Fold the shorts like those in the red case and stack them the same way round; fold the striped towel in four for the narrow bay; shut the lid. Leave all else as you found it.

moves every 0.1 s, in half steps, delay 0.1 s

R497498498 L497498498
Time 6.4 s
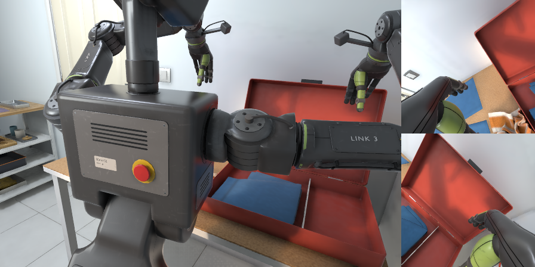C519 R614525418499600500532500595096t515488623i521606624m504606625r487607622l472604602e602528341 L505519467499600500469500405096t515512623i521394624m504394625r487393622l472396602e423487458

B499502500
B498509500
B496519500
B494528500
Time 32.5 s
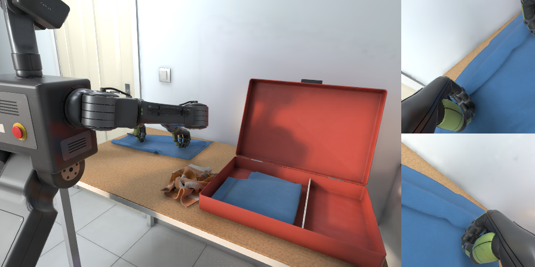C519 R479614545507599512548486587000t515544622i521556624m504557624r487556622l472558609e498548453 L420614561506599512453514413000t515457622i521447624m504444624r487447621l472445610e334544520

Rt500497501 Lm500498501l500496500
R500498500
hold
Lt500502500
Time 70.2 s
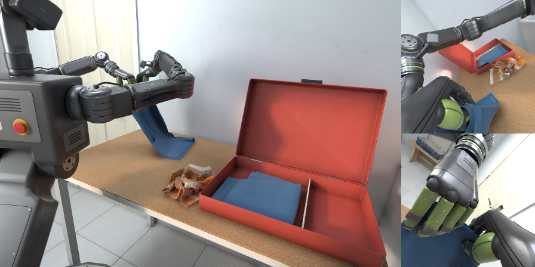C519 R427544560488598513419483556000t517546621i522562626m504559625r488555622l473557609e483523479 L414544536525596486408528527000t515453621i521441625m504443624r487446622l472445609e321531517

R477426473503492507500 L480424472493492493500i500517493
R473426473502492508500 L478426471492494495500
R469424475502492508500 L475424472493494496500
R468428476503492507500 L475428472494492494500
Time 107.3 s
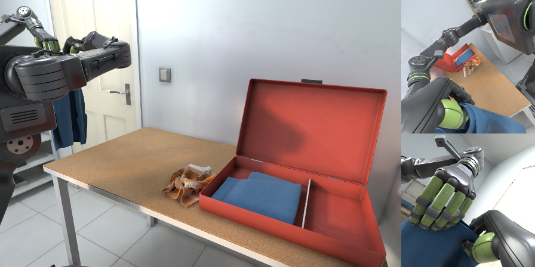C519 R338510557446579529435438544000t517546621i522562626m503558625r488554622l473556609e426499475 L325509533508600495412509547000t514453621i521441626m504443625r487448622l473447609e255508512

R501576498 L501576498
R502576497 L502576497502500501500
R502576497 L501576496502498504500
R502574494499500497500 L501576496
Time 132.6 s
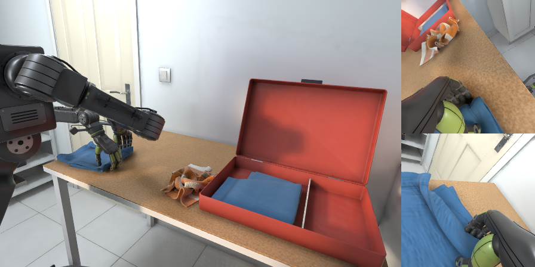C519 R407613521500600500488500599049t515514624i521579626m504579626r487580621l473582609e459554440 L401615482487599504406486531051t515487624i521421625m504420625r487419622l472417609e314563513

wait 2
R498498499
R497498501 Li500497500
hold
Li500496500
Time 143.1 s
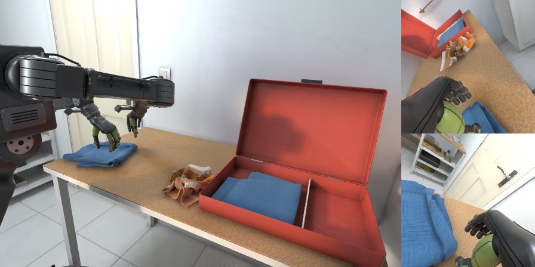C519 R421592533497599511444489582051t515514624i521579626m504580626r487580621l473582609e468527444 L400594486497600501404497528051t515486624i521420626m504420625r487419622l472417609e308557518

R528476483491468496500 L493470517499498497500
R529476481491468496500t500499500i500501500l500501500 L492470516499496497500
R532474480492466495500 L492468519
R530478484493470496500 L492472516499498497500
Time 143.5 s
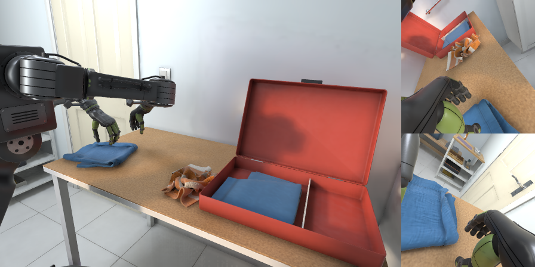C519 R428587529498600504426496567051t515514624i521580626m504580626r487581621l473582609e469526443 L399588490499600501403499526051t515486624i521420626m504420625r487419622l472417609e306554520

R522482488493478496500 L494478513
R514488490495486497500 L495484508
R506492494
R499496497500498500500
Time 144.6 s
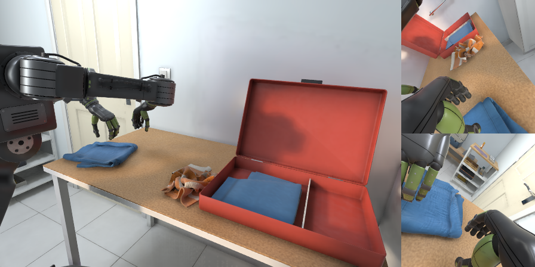C519 R432584527500600500417500555052t515513624i521580626m504580626r487581621l473583609e469525444 L398584493500600500403500526051t515486624i521420626m504420625r487419622l472417609e304551522

hold
R494504498500498500500 L501506498500498500500
R486512500502496501500 L507514497
R476520501502492501500 L514520497501498503500
R468526501501488503500 L518526498t500501500
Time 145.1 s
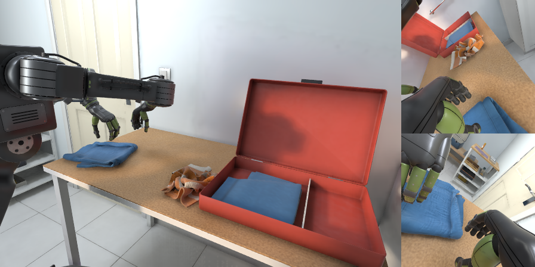C519 R431586527499600500416499554052t515513624i521580626m504580626r487581621l473583609e468527444 L398586493500600500403500525051t515486624i521420626m504420625r487419622l472417609e304552521

R466528501501488503500e482516517 L519528496501498503500
R467528500502488504500m500501500r500501500l500501500e483518515 L519528496501498503500
R468528501502488504500e480520520 L518530498502498504500
R468530501502486504500 L519530496502498504500i500499499m500499500r500499500l500499500
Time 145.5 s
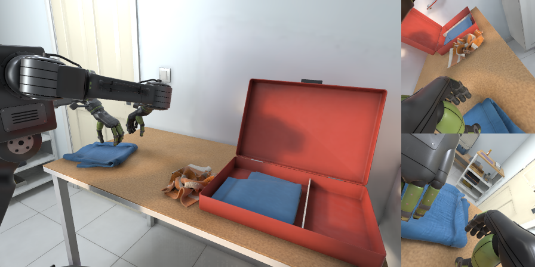C519 R424592528497600501411497546052t515513624i521580626m504580626r487581621l473583609e465530448 L403592493497600501403497523052t515487624i521420626m504420625r487419622l472417609e309555520

R470530502503484502500 L518530498501498503500
R471530500502484504500t500499500i500501500 L518532498499498504500t500501500i500499500
R474534500501482506500 L514534497501496506500
R483536501504480505500 L508536498502496504500
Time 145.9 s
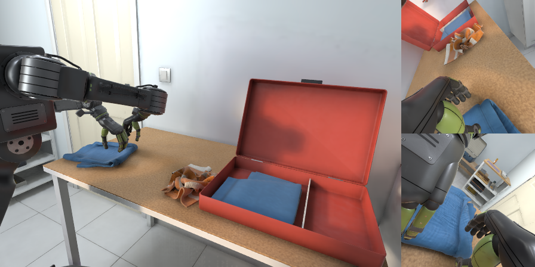C519 R418599528494600502407494536053t515513624i521580626m504581626r487581621l473584609e460536451 L407599493494600501403494522053t515487624i521419625m504419625r487418622l472416609e314557518

R491540499503486502500 L504540498
R496540499 L501542498502500501500
R497540498500500500500 L498542499
R499540497 L498540499
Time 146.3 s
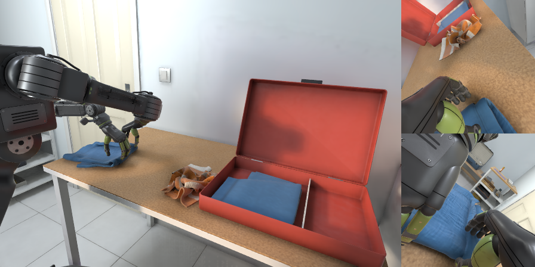C519 R416608529491600503404491526053t515512624i521581626m504581626r487581621l473584609e454542454 L408608493491600502403491520053t514487624i521419625m504419625r487418622l472416609e316561515

R498534499 L498534499
R498524499 L499524497
R499512497m500501500 L498510499
L497506498t501500501
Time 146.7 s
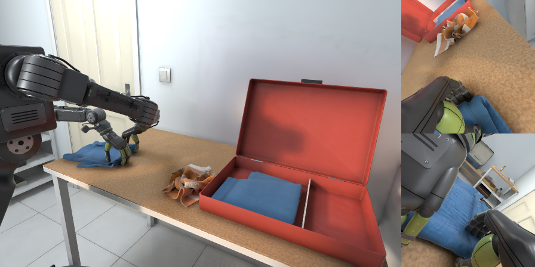C519 R415615529491600503404490527053t515512624i521581626m504580625r487581621l473584609e451546455 L409615493491600502403491520053t514488624i521420625m504419625r487418622l472416609e315563513

Rm500502501
Rm500502501r500501501 Li501499500
Rt500501500r500496501l500496500 Lt502499500i501500500r500504500l500504500
R498508496t500506500i499497500m500500501r500494500l500494500 L496506499t501494500i500503500m500501500r500506500l500507500
R495508497t500504500i500496500m500497501r500497500l500497500 L493506500498500499500t502487499i500506500m500503500
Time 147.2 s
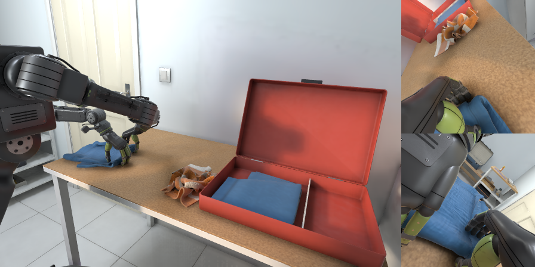C519 R415615529490599504404490527053t515512624i521581626m504580624r487581622l473583609e451546454 L409615493491600502402491520053t514488624i521420625m504419625r487419622l472417609e316563513

R495508497t500509500i500495500m500499501r500496500l500497500 L490506501t502478497i500511499m500506499r500503500
R497508498t501518497i500490499m500496500r500496500l500497500 Lt502476495i500512498m500507499r500503500l500502500
R497508498t502529493i499485497m500493500r500495500l500496500 L494506498t503470492i500514497m500509498r500505500l500504500
R497508498t502526493i499484497m500492500r500494500l500495500 L496506499t503478494m500508499r500506500l500506500
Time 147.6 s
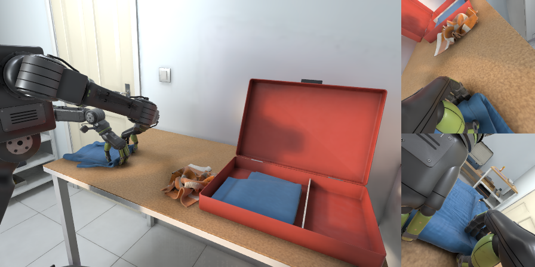C519 R414615529491599504404490527038t515523624i521576625m504576624r487576622l473577609e450546455 L407615493491600502402491520034t514477623i521430624m504425624r487425622l472423609e314563513

R498508496t501514496m500493500r500493500l500494500 L496504499t502489498i500505500r500506500l500506500
R498508496t500502500i500496500m500494500r500493500l500493500 L497502498t500499501i500501501m500503501r500505500l500505500
Rt500497502i500499501m500495501r500493500l500494500 L497502498t500504502i500498501m500500501r500502500l500502500
R501510496t500496502m500496501 L494504498t500509503i500496501m500499501r500499500l500499500
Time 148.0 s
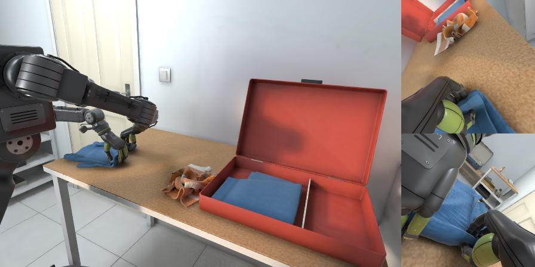C519 R413615530490599504404490526014t516539621i520564624m504571624r487570622l472570609e450546455 L406615493492600502402492520012t516462620i521437624m504432624r487432622l472430609e313563513

R498510496t500496501i500501500m500498501r500497499l500499500 L493504500t499513504i500494501m500498501r500498500l500497500
R498510496t499494502i501503501m500502501r500496499l500499500 L490504501t499511504i500497501r500503500l500502500
R498510496t499492501i501505501m500498501r500500499l500503500 Lt500505502i500501500m500501500r500505500l500505500
R498510496t499496501i500502501r500499500l500501500 L489506502t501497500i500506499m500503499
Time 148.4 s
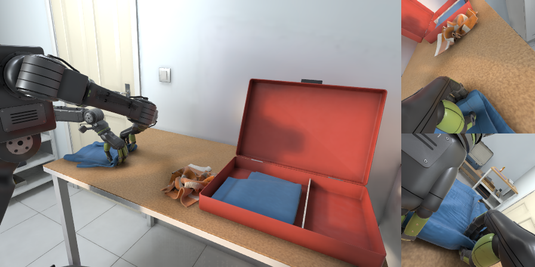C519 R413615530490599504404490526019t516532623i520564624m504569624r487567622l472567609e449546455 L406615493492600502402492521018t515465621i521432625m504431625r487431622l472429609e313563513

R495510497t500500501i500500501m500498502 L487506501t502488496i500511497m500506498r500503500
Rt500501500i500501500m500503501r500497500l500497500 Lt502484494i500512497m500507498l500502500
R498510496t501512497i500496499m500500501r500496500l500496500 L493506500t502488496r500502500
Rt502521494i500491498m500497500r500496500l500496500 Lt501492498i499506499m500503500r500502500l500502500
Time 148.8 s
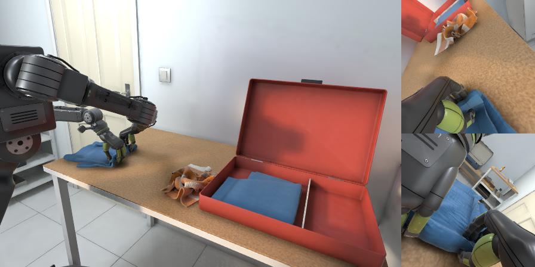C519 R412615530491599504404490527024t515526625i521564625m504566624r487565621l472568609e449546456 L405615493492600502402492520007t516459620i521439624m504435624r487436622l472434609e311563513

Rt502521494i500491498 Lt501496499i499505499r500503500l500502500
Rt502515495 Lt500500501i499503500m500502500l500503500
Rt501507498i499496499r500497500l500499500 Lt500502502i500502500m500501500r500503499
Rt500503500i500498500m500499501 Lt500504502i500502500
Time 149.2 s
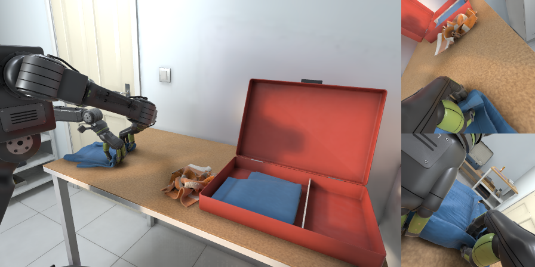C519 R411615530491599504404490526010t516538622i521560624m504565623r487564622l472564609e449546456 L405615493493600502402492520007t516459621i521438625m504436624r487438622l472438609e311563513

Rt500500501i500499500m500500501l500499500 Lt500505502i500502500r500503500l500501500
Rt500500501i501500500r501496499l500499500 Lt500506502i500501500
Rt501500500i500501500l500498500 Lt500507502
R501510496t500501500 Lm500500501l500501500
Rt500500499m500500501r500498499 L493506500i500501500
Rt501507498i500497500m500498501 Lt500501501i500504499m501501500
Rt502517494i499492498m500496500r500497499 Lt501492497i500509497m501504498
R498508496t503527490i499488496m500493499r500496499 L490506501t502483493i500514495m501507497
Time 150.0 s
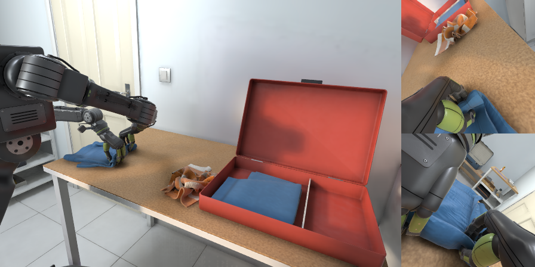C519 R411615530491599504404490526015t515532624i521561625m504565624r487563622l472561609e449546456 L405615493493600501402492521008t516460622i521437625m504436625r487440622l472439609e311563513

Rt503525489i499488495 Lt502481492i499514495m500507497
R501508496t503523490r501496499 L493504500
Ri500487495m500493498l500499500 Lt502482492
L494504498i500515495m500507498r501502499l500501500
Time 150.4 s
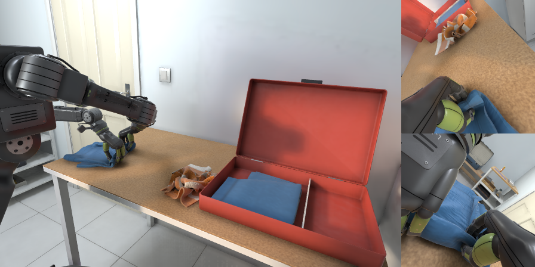C519 R411614530491599504404490526008t516539622i521560625m504564624r488562622l472561609e449546456 L405615494493600502402492520004t516457621i520439625m504438624r487440622l472439609e311563514

hold
Lr500503499
Lt503482492l500501500
Lm501507497
Lt503481491
R501498496e501490506 L494494498500500500500l500501500
R499484497 L493480500m500508497
R497466498498502496500t502522490m500493498 L492460502499498497500e490482515
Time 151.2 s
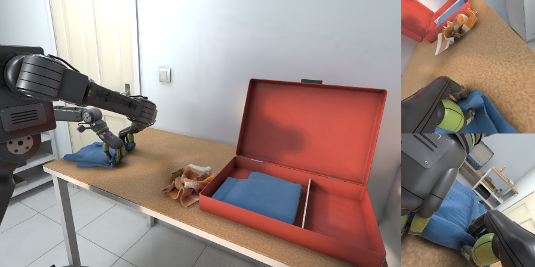C519 R411614530491600503404490526007t516539622i522560625m504563624r488562622l472560609e450545456 L404614494493600502402493521003t516457621i522439625m504438625r487441622l472441610e310563514

R491444499498500496500l500499500 L489440502499498494500r501503500
R488432500i498486495 L487430501499500494500i499515494
R484428502498502499500r500497499 L486430500501502496500i499515495
R482432502 L482432502499502497500
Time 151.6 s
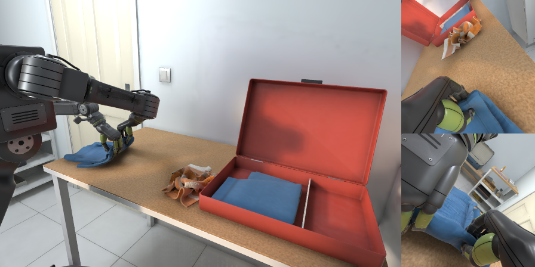C519 R409604530493600502404492526005t516540622i521560625m504562624r488561621l472559609e453539456 L402604494496600501402496520002t516457621i522440625m504439625r487442623l472442610e308559517

R478434505t503521490m500494498r500497499e504460512 L478434505499502497500l500501500
R475436505500502500500e502462511 L475436505499502497500t502480490i498515494m500507497r500503499
R472434503t503522490r500497499e500466512 L473436504
R473436501500502500500i500485494m501494498 L472438503498502499500
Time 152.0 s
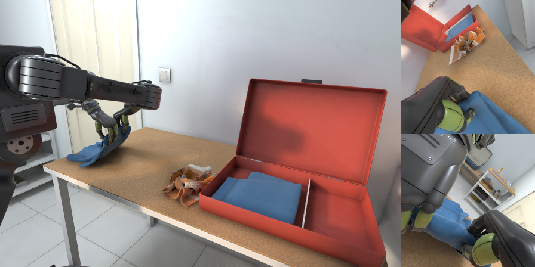C519 R405590532493600502404493528005t515540622i520560625m504561624r488561621l472559609e455531458 L398590496498600501402498521002t516458621i521440625m504440625r488442623l472442610e303553521

R475436502500502500500r500497499l500499500 L473436504
R482436502500504500500m501493498 L473436504499502497500
R487434501 L479434503499504497500
R496432499500504500500 L483432503500506500500
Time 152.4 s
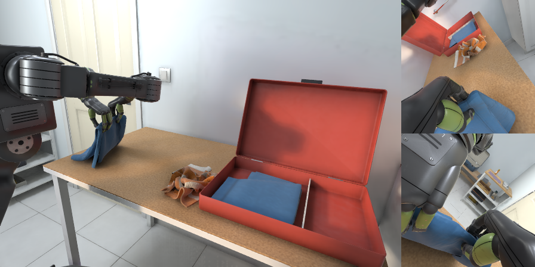C519 R399577533493600502405493530005t516541622i520560625m504561624r487560621l472559609e455525459 L392576497500600500403500523002t515458621i520440625m503440624r487443623l472442610e299546524

R498432499500506500500e504460501 L488432504500506500500
R503432499500508500500e504458501 L488432504500508500500
R502432501500510500500e504462498 L490432505500510500500
R502432501500510500500 L491432506500510500500t503479491
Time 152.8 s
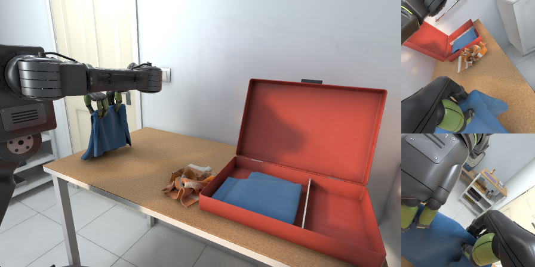C519 R399562534493600502406493534005t516540622i520560625m504561625r487560621l472558609e456516459 L389562498500600500404500528002t515458621i520440625m503440624r487443623l472442610e298539526

R503432502500510500500 L493430507500508500500
R509434501500510500500i500484494 L499434504500510500500i500516494
R516434501500512500500 L508434503500514500500t503479490m501508497l500501500
R529442495500514500500e510466488 L520442499502514501500r500503499
